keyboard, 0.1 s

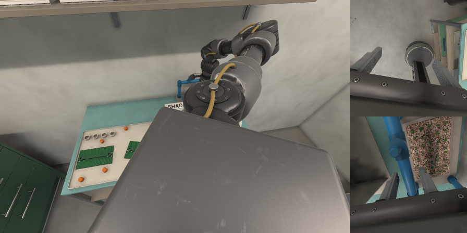R 180 603 665, 0 100 -1, -18 1 98, 44. L -563 368 -224, 0 100 0, 34 0 94, 110. Base. Head -70 51. Camera 758, 0 78 63, 100 0 0

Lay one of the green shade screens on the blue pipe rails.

R> r6
